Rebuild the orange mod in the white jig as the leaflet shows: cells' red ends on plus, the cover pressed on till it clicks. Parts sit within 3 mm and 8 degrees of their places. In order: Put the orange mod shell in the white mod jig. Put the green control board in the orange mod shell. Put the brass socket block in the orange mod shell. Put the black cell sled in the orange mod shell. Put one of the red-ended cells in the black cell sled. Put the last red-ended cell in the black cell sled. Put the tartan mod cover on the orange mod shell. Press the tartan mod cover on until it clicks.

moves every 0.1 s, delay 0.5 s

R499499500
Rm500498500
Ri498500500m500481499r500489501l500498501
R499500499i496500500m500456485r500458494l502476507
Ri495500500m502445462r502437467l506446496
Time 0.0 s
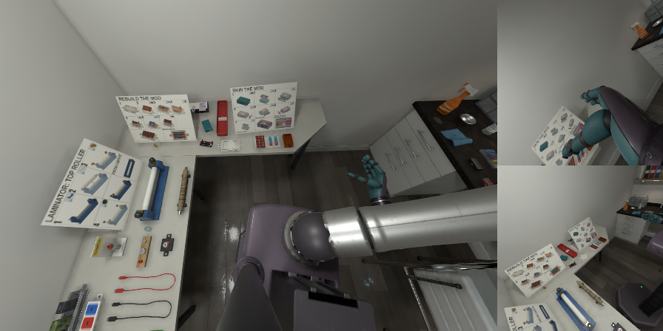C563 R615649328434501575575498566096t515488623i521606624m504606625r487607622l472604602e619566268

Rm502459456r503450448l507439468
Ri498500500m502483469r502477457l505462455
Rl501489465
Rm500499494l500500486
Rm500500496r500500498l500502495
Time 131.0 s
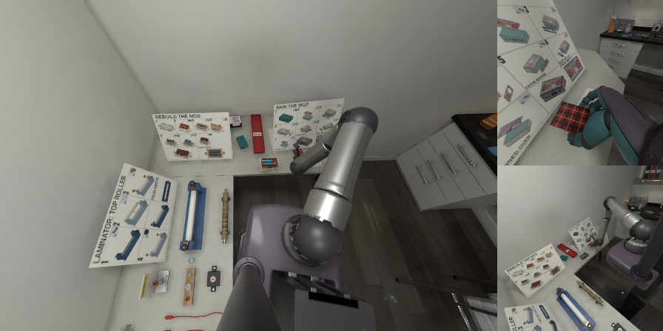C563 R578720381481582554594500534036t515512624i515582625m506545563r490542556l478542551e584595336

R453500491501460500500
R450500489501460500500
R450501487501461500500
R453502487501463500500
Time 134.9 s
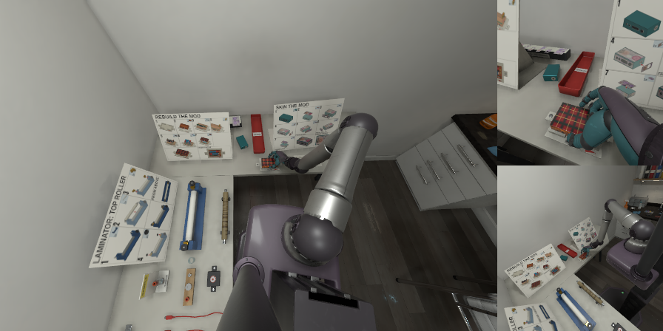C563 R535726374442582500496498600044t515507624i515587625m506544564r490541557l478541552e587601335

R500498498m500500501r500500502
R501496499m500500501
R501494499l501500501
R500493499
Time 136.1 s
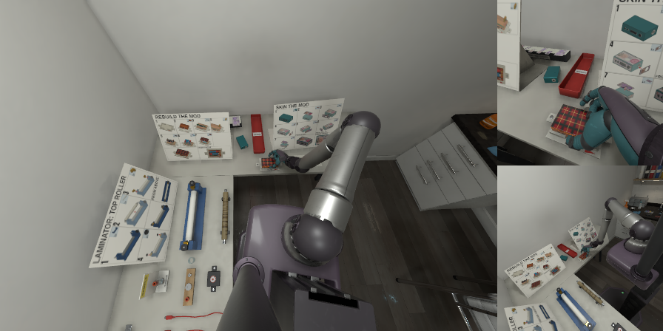C563 R535723374442582500496497600041t515508624i515585625m506544574r490540566l479540559e587598334

Rt500503499i500493499m500500499r500500499
Rt500503500i500498500m499500500r500500501
Rt500505499i500497499r500499500
Rt500502500i500502500m500500501r500500501
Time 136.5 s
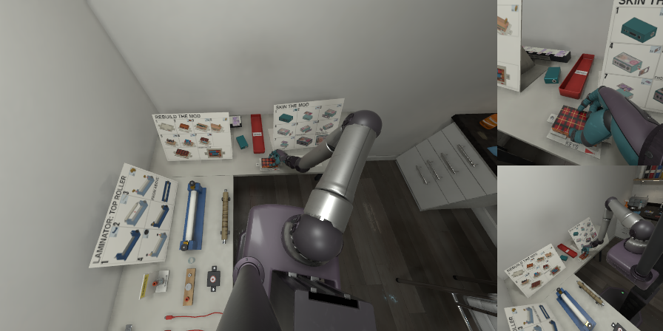C563 R535722373442582500496498600020t515521624i515570626m506544574r490540566l479540559e587598334

hold
hold
hold
hold
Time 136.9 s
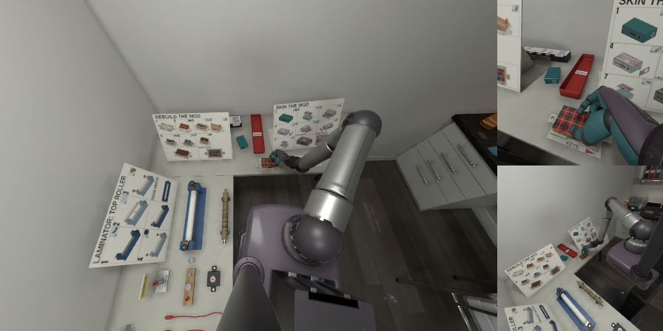C563 R535722373442582500496498600014t515525624i515566625m506544574r490540566l479540559e587598334

hold
R500501499
R501503499500500499500
R501504499
R500505499
R500505499
R500506499
R499508499
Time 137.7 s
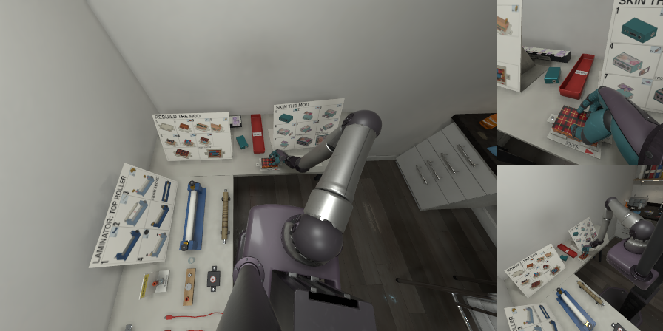C563 R535722373442582500496498600014t515526624i515567625m506544575r490540566l479540559e587598334

R498509499t498500500
R498510498t498504499i500496499m500500499r500500499
R498511498t498509498i500493498m500500497r500500497l500500497
R498512498t498511498i501491498
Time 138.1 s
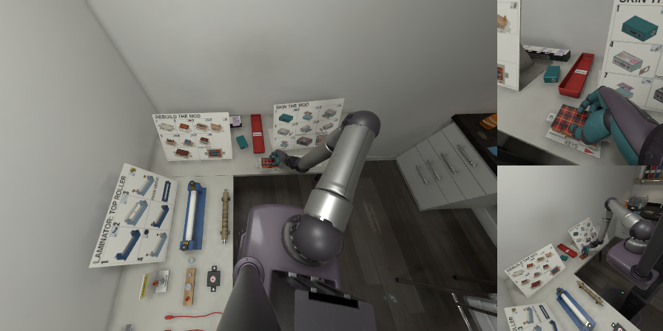C563 R535723374443582500496498600014t517526624i515567625m506544575r490540566l479540559e587599335

Rm500500497r500500497
R497511498m500500497r500500497l501501498
Rm500500497r500500497l501501498
R497509496
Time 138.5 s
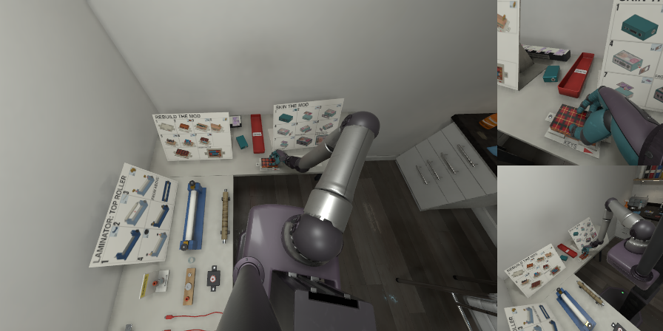C563 R535724375443582500496497600014t518525624i516566625m506544574r490540566l479540559e587599335

R497506496t495506499m500500497r500500497l500500498
R497504496t495505499i499497500m500500497l500500498
R497502496t495504499i499498500m500500497r500501497l500500498
R497499496t495500500i499500500m500500497l500501498
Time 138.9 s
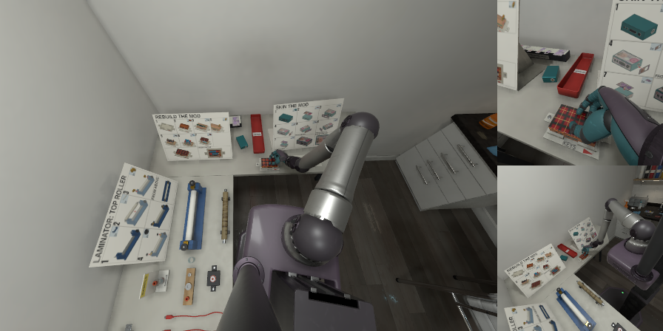C563 R536724375443582500496497600007t521530623i517562623m506544570r490540562l479540556e587600335

R497497496t496498501i499501501m500501499r500502499l500501500
R498495496t497496501i499502501m500500501r500501501l500500502
R499494497t498495501i499503501m500500503r500500503l500499503
R500494498t499493501i500504501m500499509r500498508l501498507
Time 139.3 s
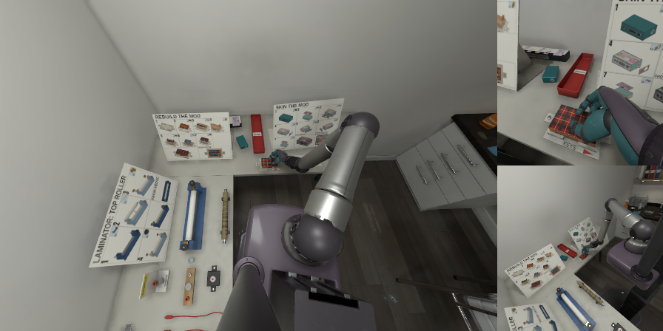C563 R536724375443582501496497600004t519533623i516561624m507544566r490540559l479541553e587600335

R500495499
Rt500497501l500499504
hold
hold
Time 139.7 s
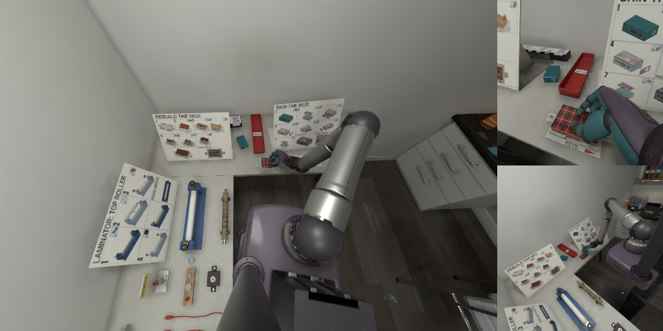C563 R535723373443582500496498600009t515530623i515565625m507544567r490541560l478541554e587598335

R500499499
hold
hold
R500489499
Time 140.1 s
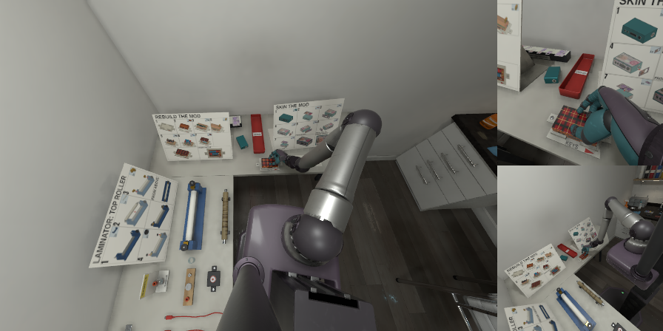C563 R535722373443582500496498600014t515526625i515567626m507543574r490540566l478539560e587597334

R501477498500500501500
R502462495500500502500
R503452491499500503500t500495500i500505500
R503446485498500506500t500483500i500517500
R501444481498500508500t500472500i500528500
R501448481498500507500t500467498i500532498
R500456483499500506500t500477498
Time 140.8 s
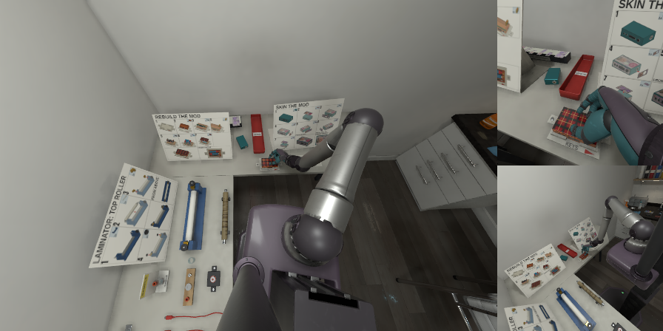C563 R535716373443582500496498600014t515526625i515567626m507543574r490540566l478539560e587592333

R500472488
R500487492
hold
R501500498
